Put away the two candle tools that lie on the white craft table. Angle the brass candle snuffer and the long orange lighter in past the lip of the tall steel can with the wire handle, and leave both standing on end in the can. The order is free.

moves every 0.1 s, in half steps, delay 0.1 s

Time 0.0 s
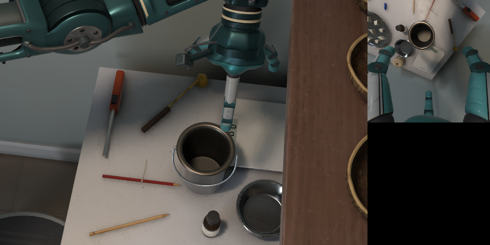C564 R526714381500600500513500599148t500416653i573542653m427542653e467658374

hold
R494508510500496500500t500506500i495497500m505497500
R485520524502492501500t500512500i490494500m510494500
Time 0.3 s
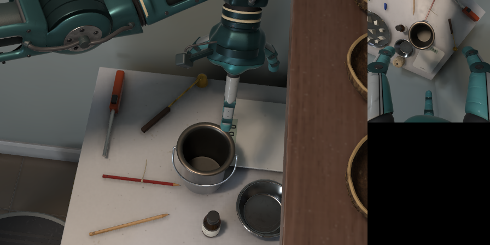C564 R525715382500600500512500599148t500417653i572541653m428541653e466658374

R473538543502486501500i490494500m510494500
R461552557504480502500t500509500i491495500m509495500
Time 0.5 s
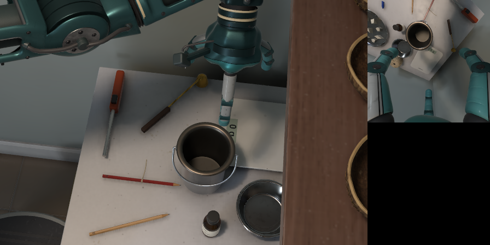C564 R523718386500600501508499600131t500426653i564537653m436537653e464662376

R450564563504476502500t500506500i491495500m509495500
R443570563502474501500t500505500i491495500m509495500
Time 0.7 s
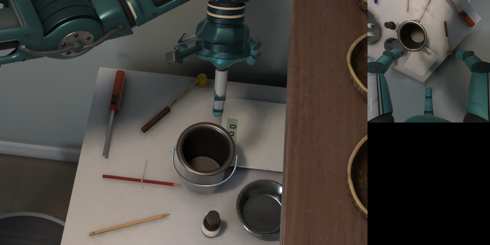C564 R519723390499600502501498600124t500429653i561535653m439535653e462666377

R438576559503470499500t500505500i491495500m509495500
R435578551503468499500t500507500i491495500m509495500
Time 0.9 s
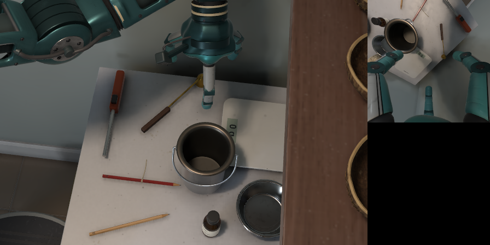C564 R512732398499600502489498599110t500433653i554531653m446531653e454678381

R432582543503468497500t500508500i491495500m510495500
R431584536503468497500t500508500i490494500m510494500
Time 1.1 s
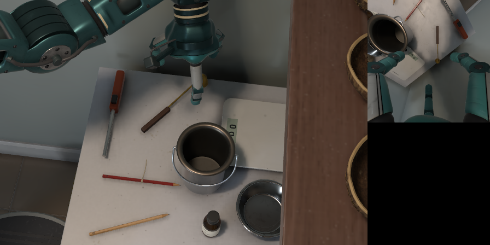C564 R505741403499600503477497597099t500438653i549528653m452528653e447686381

R429588524502466494500t500508500i490494500m510494500
R432590513501462492500t500508500i490494500m510494500
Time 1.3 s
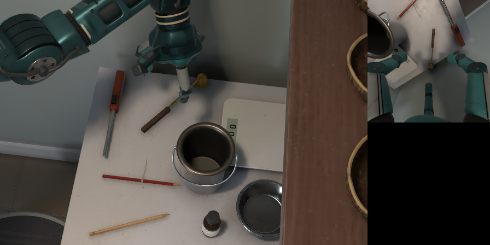C564 R498750406500600504466496594087t500443653i543525653m457525653e439694380

R437596500501460487500t500508500i490494500m510494500
R444598488502460484500t500508500i489494500m511494500
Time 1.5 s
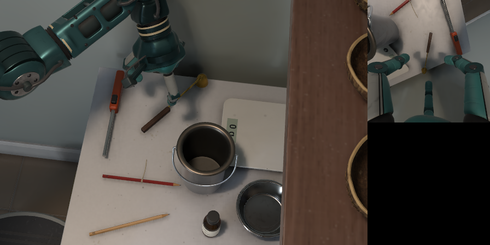C564 R492759406504600504453498588075t500448653i537521653m463521653e430703377

R459598479502462484500t500511500i489494500m511494500
R477596473501468481500t500512500i489493500m511493500
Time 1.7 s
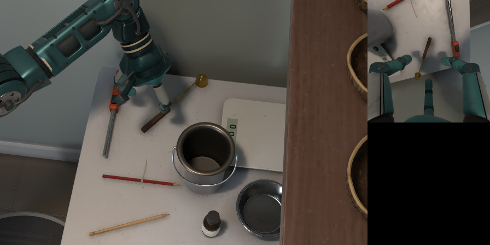C564 R487770404509599506441501581061t500453653i531518653m469518653e422709371

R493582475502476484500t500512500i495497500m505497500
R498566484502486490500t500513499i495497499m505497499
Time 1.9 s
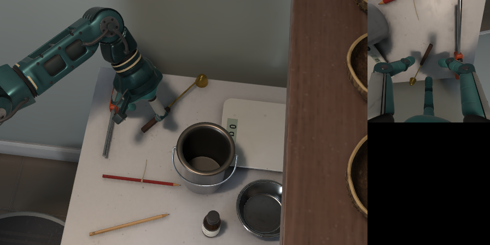C564 R486778402514599507434504575048t500461653i525515653m475514653e417713367

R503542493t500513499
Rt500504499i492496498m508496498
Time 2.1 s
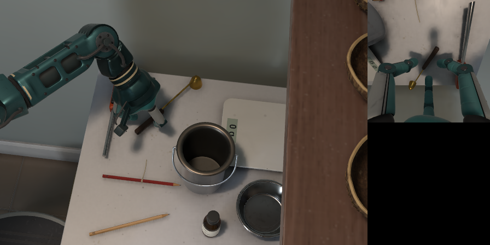C564 R486784401516598508432505573040t500469652i524514652m476514652e417713366

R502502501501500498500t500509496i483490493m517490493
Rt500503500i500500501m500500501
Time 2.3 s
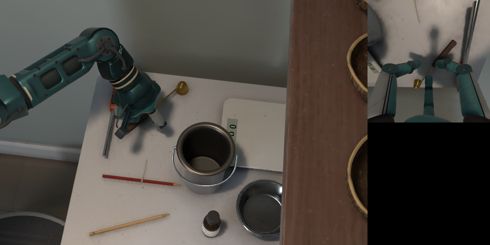C564 R486784401516598508432505573029t500472651i518510651m482510651e417713366

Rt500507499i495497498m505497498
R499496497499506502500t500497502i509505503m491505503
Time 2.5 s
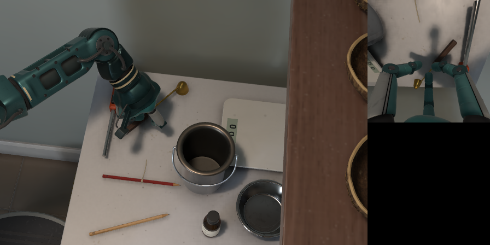C564 R486784401516598509432505573025t500476651i517510651m484509651e417713366

R498490495501516503500t500499502
R494484493505528504500
